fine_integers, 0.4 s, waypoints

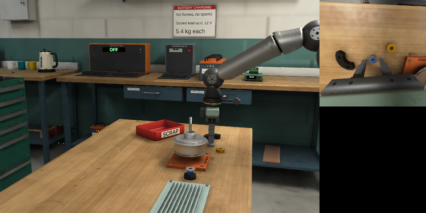R 551 -108 36, 1 0 -100, -13 99 0, 40. Camera 418 1104 406, 26 -94 -21, -96 -27 0
55122,-10800,3583,-1985,31301,-7,4041

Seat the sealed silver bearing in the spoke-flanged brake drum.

55207,-10779,1727,-1980,31301,-14,4041
